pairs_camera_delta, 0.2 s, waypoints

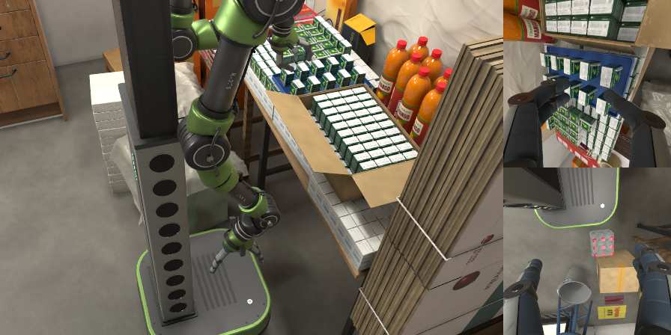R -44 287 1488, -5 69 72, 94 -20 26, 126, tips 0 -75 146, 12 74 147, -12 74 147. L 154 -347 1622, 48 43 77, -79 59 17, 48, tips 0 33 145, 12 -32 147, -12 -32 147. Base. Camera 1976, 5 -69 -72

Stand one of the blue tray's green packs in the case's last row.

R: position x=-2 y=+0 z=-1 rotation rx=+0.1 ry=+0.1 rz=-0.1 index index_x=+0 index_y=+0 index_z=+0 middle middle_x=+0 middle_y=+0 middle_z=+0 | L: position x=-2 y=+11 z=+10 rotation rx=-0.9 ry=-1.9 rz=+1.0 grip=+1 thumb thumb_x=+0 thumb_y=+0 thumb_z=+0 index index_x=+0 index_y=+0 index_z=+0 middle middle_x=+0 middle_y=+0 middle_z=+0 | base forward=+0 left=+0 turn_left=+0.0
